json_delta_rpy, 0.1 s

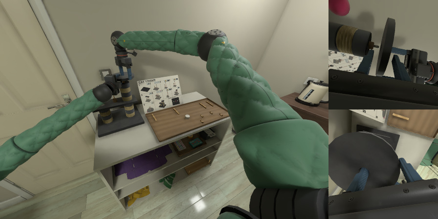R 925 -74 1228, 0 0 -100, -87 -50 0, 72. L 908 -25 1221, 90 -43 0, 0 0 100, 44. Base. Head -22 34. Camera 149 -33 1468, 76 -31 -57, -38 -93 0

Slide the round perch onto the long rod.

{"right": {"grip": 0.56}, "left": {"position": {"x": -0.2, "y": -0.3, "z": -0.3}, "grip": 0.03}}
